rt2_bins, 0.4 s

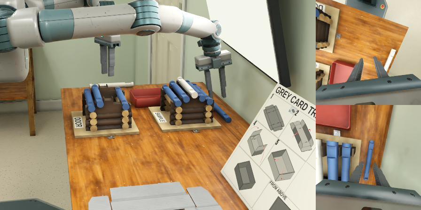R 828 -100 76, 18 0 -98, 98 -1 18, 40. L 443 186 109, 0 -1 -100, -44 90 -1, 40. Base. Camera 218 -1682 620, 22 92 -33, 97 -22 2

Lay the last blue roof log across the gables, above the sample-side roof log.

0 128 128 128 128 128 128 176 143 194 110 128 128 65 176 128 128 128
